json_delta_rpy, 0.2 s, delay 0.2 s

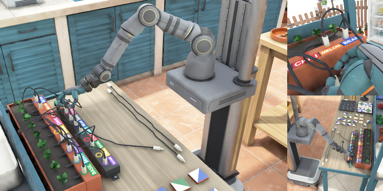R 662 -126 68, 61 56 -56, 67 -74 0, 9, tips 15 24 91, 14 55 91, 5 37 62. Base. Camera 954 983 841, -44 -72 -54, -85 52 0

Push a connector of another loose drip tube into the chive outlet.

{"arm": {"position": {"x": 0.6, "y": 0.6, "z": -1.6}, "grip": 0.02, "index": {"index_x": -0.3, "index_y": -3.4, "index_z": 0.1}}}
